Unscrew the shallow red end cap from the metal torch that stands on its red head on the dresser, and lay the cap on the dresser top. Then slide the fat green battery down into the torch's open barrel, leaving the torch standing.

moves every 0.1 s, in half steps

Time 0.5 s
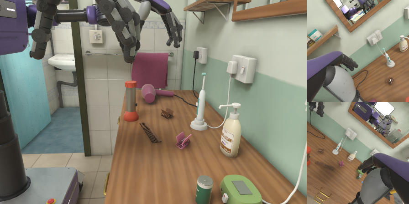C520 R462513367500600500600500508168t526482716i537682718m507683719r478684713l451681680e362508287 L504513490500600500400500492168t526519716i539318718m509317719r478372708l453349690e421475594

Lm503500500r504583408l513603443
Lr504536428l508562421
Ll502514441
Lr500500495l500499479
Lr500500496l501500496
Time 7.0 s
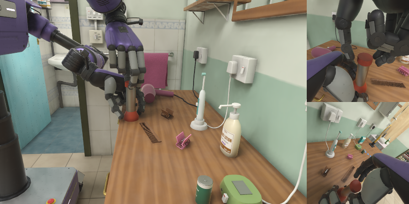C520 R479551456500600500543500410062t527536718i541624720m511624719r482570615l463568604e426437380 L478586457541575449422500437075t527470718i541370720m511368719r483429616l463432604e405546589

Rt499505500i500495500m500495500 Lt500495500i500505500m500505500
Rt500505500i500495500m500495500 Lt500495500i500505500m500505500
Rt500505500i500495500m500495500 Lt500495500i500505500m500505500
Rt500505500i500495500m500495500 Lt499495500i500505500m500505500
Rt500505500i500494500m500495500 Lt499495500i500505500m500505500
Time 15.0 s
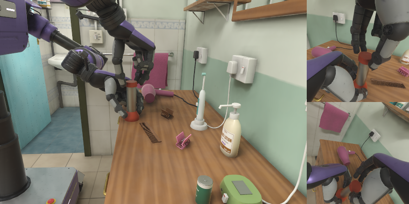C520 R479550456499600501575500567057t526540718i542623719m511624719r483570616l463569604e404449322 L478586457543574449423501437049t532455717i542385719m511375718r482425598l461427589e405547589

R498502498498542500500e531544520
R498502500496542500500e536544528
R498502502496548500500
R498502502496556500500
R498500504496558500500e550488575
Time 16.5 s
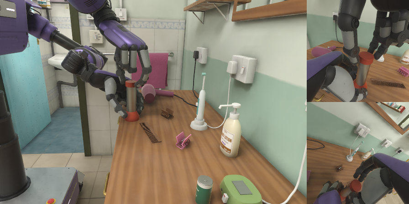C520 R479550456500600500586500449057t526540718i542623719m511624719r483570616l463569604e424449357 L478586457543574449423501437049t532455717i542385719m511375718r482425598l461427589e405547589

R500500500
hold
R500500498
R500500498
hold
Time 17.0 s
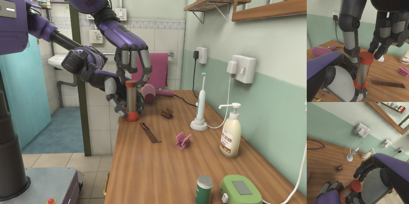C520 R480550456500600500586500450057t526540718i542623719m511624719r483570616l463569604e424449357 L478586457543575449423501437049t532455717i542385719m511375718r482425598l461427589e405547589

hold
R498500500500498500500t500503500i500496500m500496500
R498500500500496500500t500505500i500495500m500495500
Ri500495500m500495500
Rt500504500i500495500m500495500
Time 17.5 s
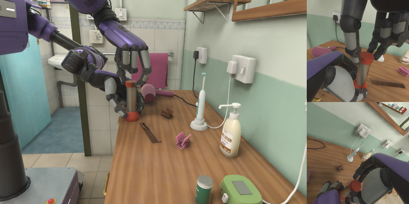C520 R480551456500600500587500451048t526544718i542618719m511618719r483570616l463569604e423449356 L478586457543575449423501437049t532455717i542385719m511375718r482425598l461427589e405547589

Rt500499500i500495500m500495500
Ri500494500m500495500
Ri500494500m500495500
R498498500500498500500i499494500m501500500
R498498502500482500500t500507499i499497499m500497499r500500499
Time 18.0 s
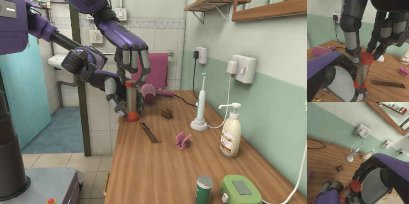C520 R480550456500600500589500454044t526542718i542611720m511614720r483570616l463569604e423449356 L478586457543574449423501437049t532455717i542385719m511375718r482425598l461427589e405547589

R498500502500462500500t501519496i498493497m500492496r500501495l500500496e487512457
R498500500502440500500t502529493i498487496m499486495r500500495l501500495
R496498500502424500500t502531492i498486496m499485495r500500495l501501496e462528406
R498498498504422500500t502531492i498485496m499485495r500500495l501501496
R498498498506426500500m500485494r500501495l501501496e457536411
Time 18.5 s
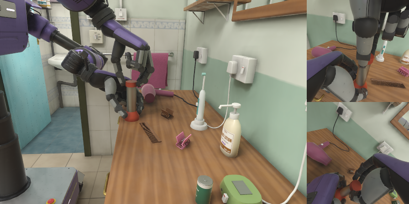C520 R480551456499600496599502516039t527546717i541610719m510612719r483571608l463570598e415451337 L478586457543574449423501437049t532455717i542385719m511376718r482425598l461427589e405548589

R498498496508432498500r500501495l501501496e458522427
R498500496508442498500r499501495l500501496
R498500496508450500500e478528459
R500500496506452500500t500531492r499501495l500501496
R500498496506454498500
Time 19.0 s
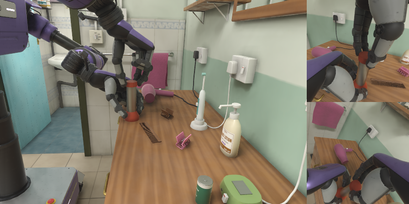C520 R479550456500600497574502567039t528546718i542610719m511612719r483572601l462572591e406454324 L478586457543574449423501437049t532455717i542385719m511375718r482425598l461427589e405547589

R500492496506460498500r500502497l500501497
R500488496504464500500e504524496
R502488498504462500500r500503498l500501499e514538505
R502490500504458500500e522574505
R500490500504456502500e527578514
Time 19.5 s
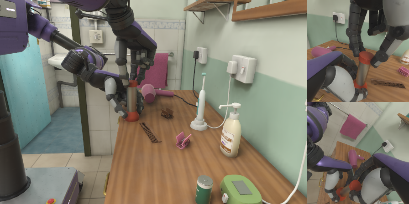C520 R479550456500600499541501591039t528546718i542611720m511612719r483575598l461573589e406463320 L478586457543574449423501437049t532455717i542385719m511376718r482425598l461427589e405547589

R500490500502454502500e531562524
R500490500502450502500e538552538
R502490500502448502500t499530491r499501499e541544547
R500492502502446502500e547538559 Le498504504
R500498502498450502500
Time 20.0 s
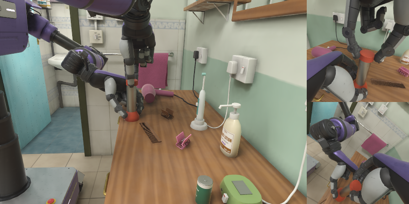C520 R480549456501600501490499600039t526546717i542610719m511612719r482575598l461573589e412475326 L478586457543574449423501437049t532455717i542385719m511376718r482425598l461427589e405547589

R502488502498460502500
R496486502498464504500
R498486502496466502500
R498492502496476502500
R498496502496490502500
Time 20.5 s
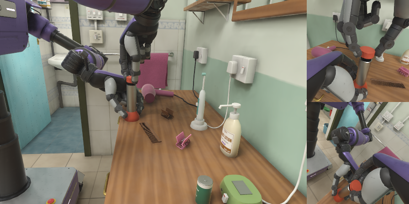C520 R480546456501600501461499592039t526546717i542610719m511612719r482575598l461573589e419478336 L478586457543574449422501437049t532455717i542385719m511376718r482425598l461427589e405547589

hold
R500498500
hold
R498494500500504500500e513500521
R498488500500508500500e507498512
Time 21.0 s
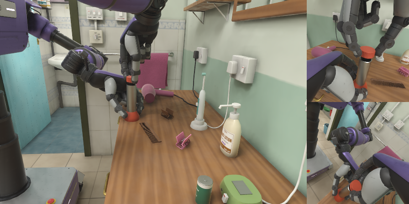C520 R480545456500600500463500593039t526546717i542610719m511612719r482575598l461573589e420477337 L478586457543574449422501437049t532455717i542385719m511376718r482425598l461427589e405547589

R500480494500514500500e502496504
R501478486500522500500
R504474474502528498500
R505482458502532498500
R509490444502536500500
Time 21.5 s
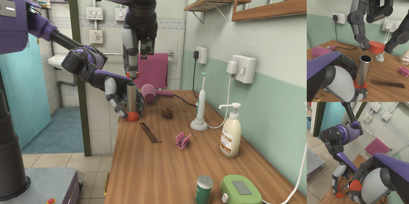C520 R481540449500600499488501599039t526546717i542610719m511612719r482575598l461573589e413473328 L478586457543574449422501437049t532455717i542385719m511376718r482425598l461427589e405546589

R512496435502536500500e467500454
R512500433502536500500e463498452
R512500433502536500500
R514498433500536498500
R510502430500534500500
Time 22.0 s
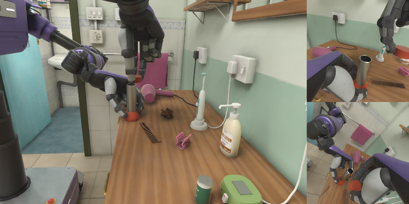C520 R485540432500600500521500598039t526546717i542610719m511612719r482575598l461573589e399471311 L478586457543574449422501437049t532455717i542385719m511375718r482425598l461427589e405547589

R512502433500534500500e468500470
R514500433498536500500
R512500435498534500500
R512498435498534498500
R510502432498534498500
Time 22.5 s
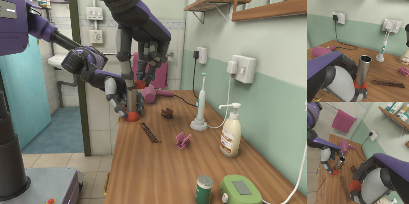C520 R489540414500600500554500584039t526546717i542610719m511612719r482575598l461573589e385470299 L478586457543574449422501437049t532455717i542385719m511375718r482425598l461427589e405547589

R512500433498534500500e479496485
R512502435498536500500
R512504437498536500500
R510516440496534500500
R509526446496534500500
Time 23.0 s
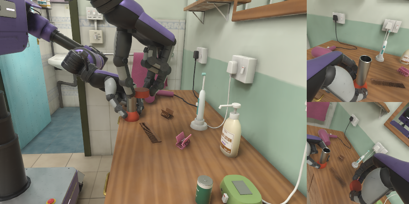C520 R493543394500600501582500557039t526546717i542610719m511612719r482575598l461573589e374471292 L478586457543574449422501437049t532455717i542385719m511375718r482425598l461427589e405547589

R506538460498534500500
R506550468496534500500
R504560472496534500500e521508511
R503564476496534500500e523506511
R503562476496536498500
